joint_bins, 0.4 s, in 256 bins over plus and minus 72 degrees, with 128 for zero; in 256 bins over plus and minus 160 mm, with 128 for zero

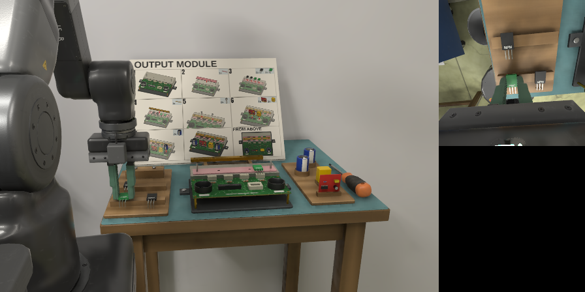R joints 7 41 117 0 22 -1, 385 -105 36, 0 0 -100, -10 -99 0, 19. Torso joints 455. Base. Camera -345 -162 360, 94 -18 -30, -19 -98 0

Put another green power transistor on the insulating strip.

141 120 119 128 146 115 0 128 128 128 128
